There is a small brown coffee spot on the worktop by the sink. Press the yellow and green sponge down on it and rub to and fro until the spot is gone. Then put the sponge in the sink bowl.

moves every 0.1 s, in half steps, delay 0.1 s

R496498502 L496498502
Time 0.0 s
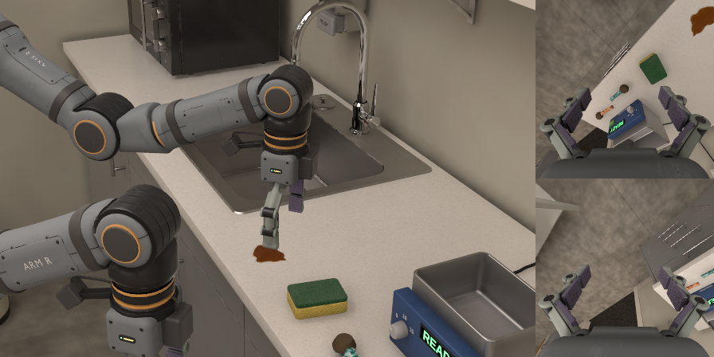C527 R472654419500600500535500594106e400625446 L510659521500600500535500594106e437627548

L500506504499498498500
L505520511498492496500
L514542525498484490500
L524562537495474485500
L531574548495468480500
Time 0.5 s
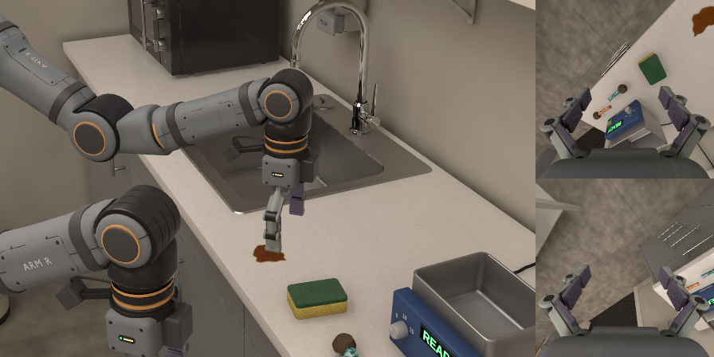C527 R472654419500600500535500594106e400625446 L512663522503600499530500595106e436631551

L535578552494464477500
L535570552495462476500
L534562550497460475500
L531552548499460474500
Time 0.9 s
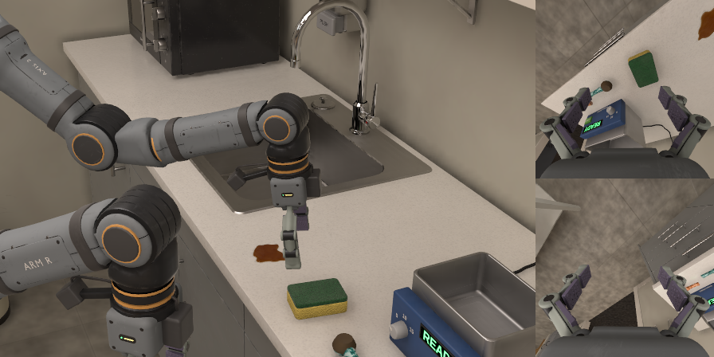C527 R472654419500600500535500594106e400625446 L518676531515599498510500600106e432638557

L528546547501460473500
L526544543502462475500
L524544537503464477500
L518544529504470480500
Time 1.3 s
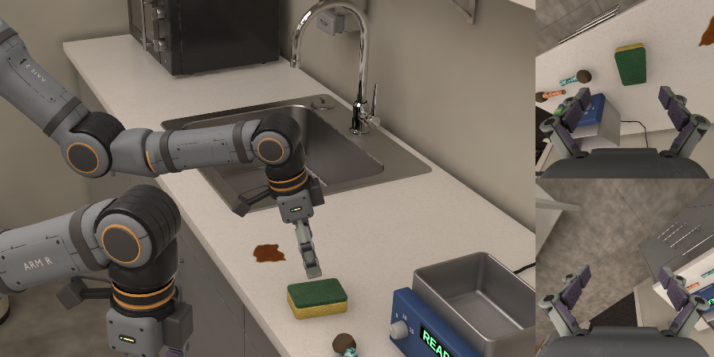C527 R472654419500600500535500594106e400625446 L523685538529596504487500599106e429642560

L509544520503480488500
L504532509503490492500
hold
hold
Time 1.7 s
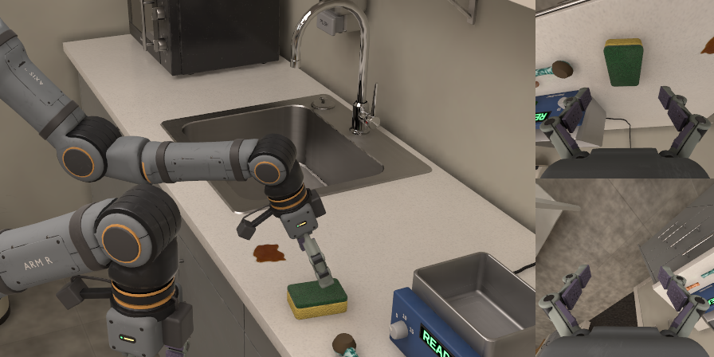C527 R472654419500600500535500594106e400625446 L525692542535593509476500597106e427644560

L496498500
hold
hold
hold
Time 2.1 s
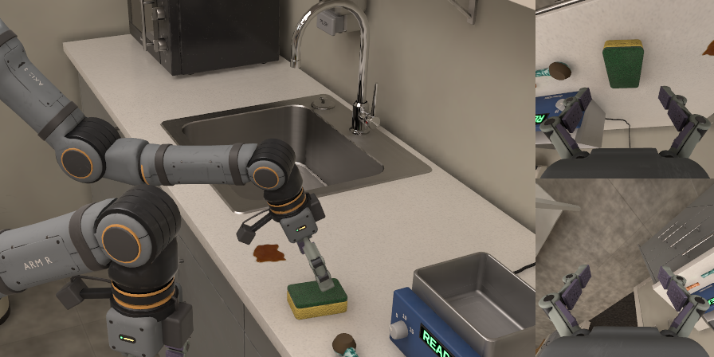C527 R472654419500600500535500594106e400625446 L525692541535593509476500597106e427644560

hold
L496494502
hold
hold
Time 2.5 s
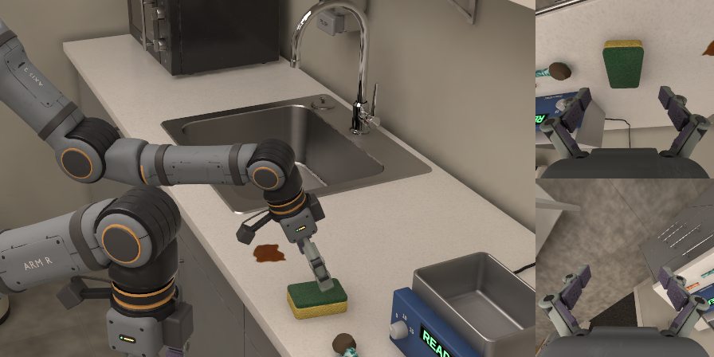C527 R472654419500600500535500594106e400625446 L525692541535593509476500597106e427644560

L496496500
hold
hold
hold
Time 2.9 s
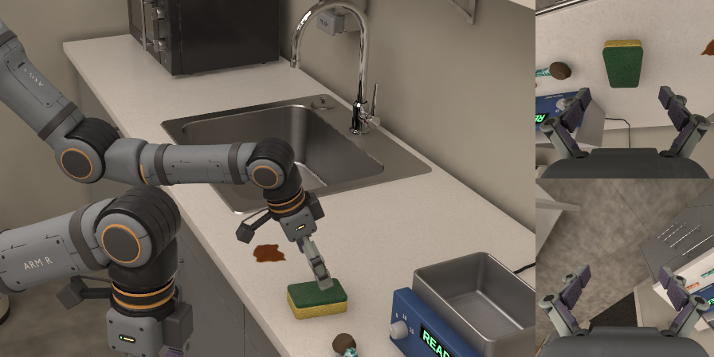C527 R472654419500600500535500594106e400625446 L525692541535593509476500597106e427644560

L498516501500500500494
L499534503500500500484
L499556503
L499564503500500500482
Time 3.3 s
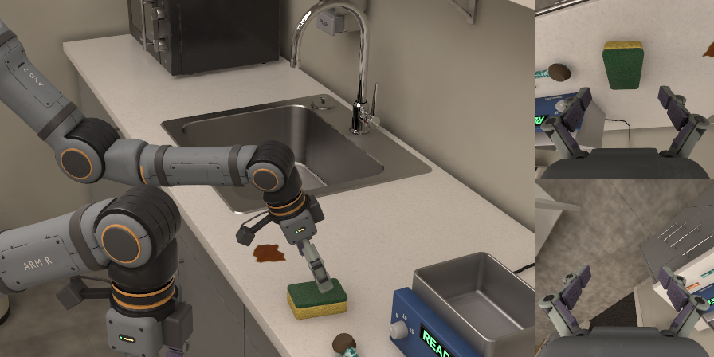C527 R472654419500600500535500594106e400625446 L525695542535593509476499597097e427644560

L498556501
L496540500499500498460
L496522500499500498460
L496510500500500500464
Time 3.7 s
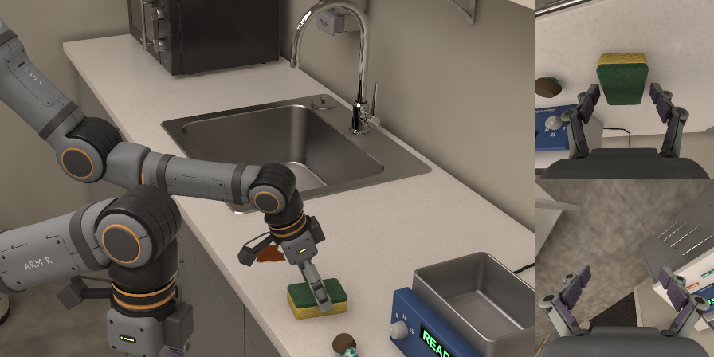C527 R472654419500600500535500594106e400625446 L526704542535593509475499597074e427644560

L498502501
hold
hold
hold
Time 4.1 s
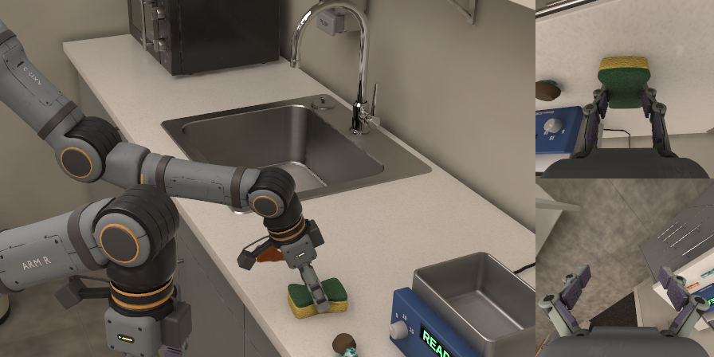C527 R471654419500600500535500594106e400625446 L525705542535593509475499597046e428643560

L495492504
L491478509498498501497
L485460525500494500500
L476446544499488498500
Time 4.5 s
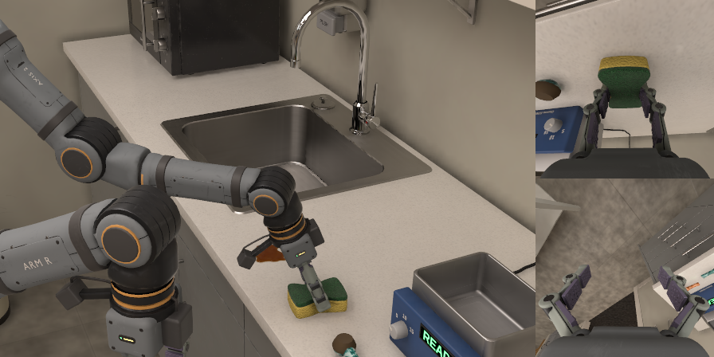C527 R472654419500600500535500594106e400625446 L525704542535593509475500597045e426645561

L464442570500480500500
L451450591500474500500
L446462607500470500500
L443474614500468500500
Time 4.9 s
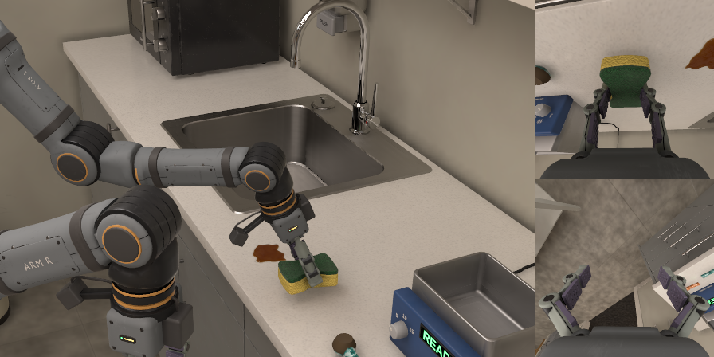C527 R472654419500600500535500594106e400625446 L519695553534593513464500593045e421650571

L442488617501466502500
L442500617501466502500
L445516609501468502500
L451528595501472502500
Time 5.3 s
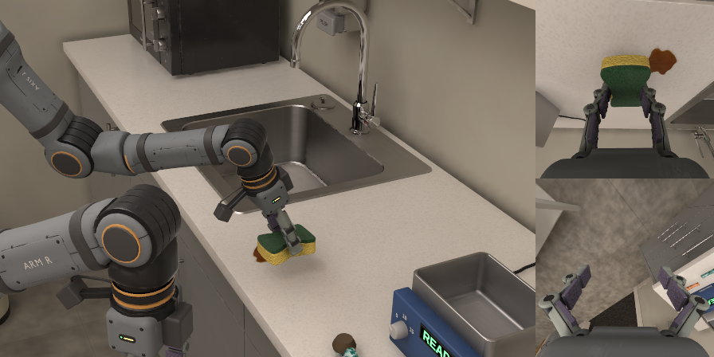C527 R472654419499600500535500594106e400625446 L510693572531593519448500585045e414653587

L466534564501480502500
L479532536
L489522514
hold
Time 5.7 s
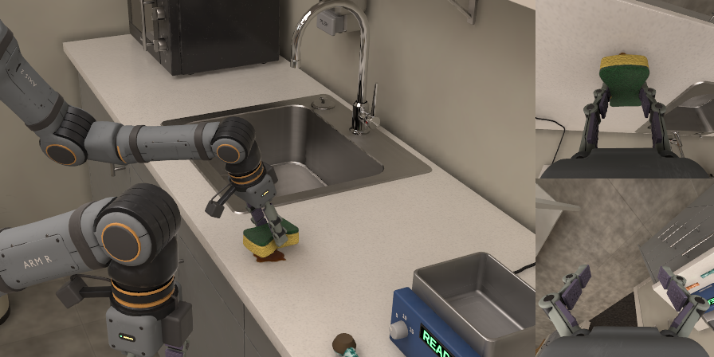C527 R472654419500600500535500594106e400625446 L505699583528593522439500579045e410653593

hold
hold
hold
L498510501
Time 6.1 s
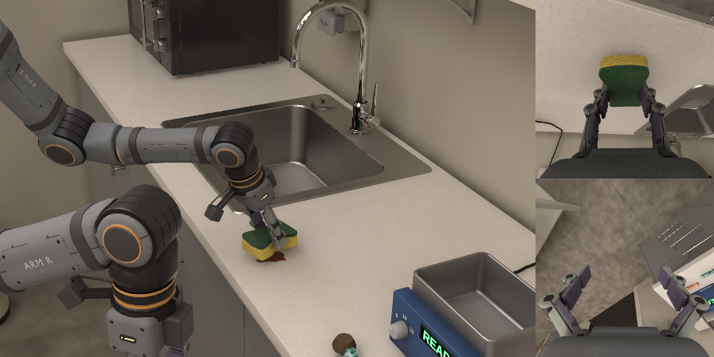C527 R472654419500600500535500594106e400625446 L505700583528593522439500579045e410653593

L498522501
L497534499
L495534503
L480524518
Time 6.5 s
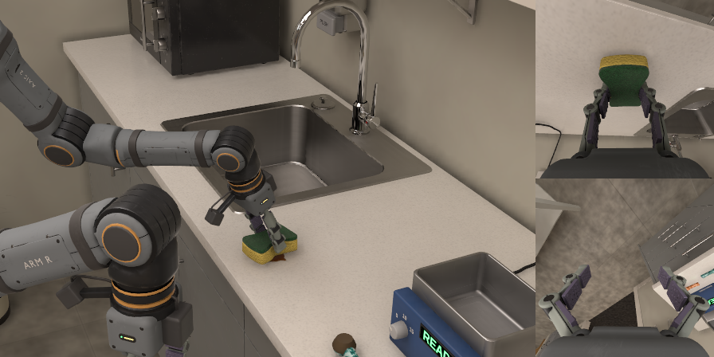C527 R472654419500600500535500594106e400625446 L505704584528593522439499579045e410653592

L465512538
L455508551
L461506549500498500500
L485506520
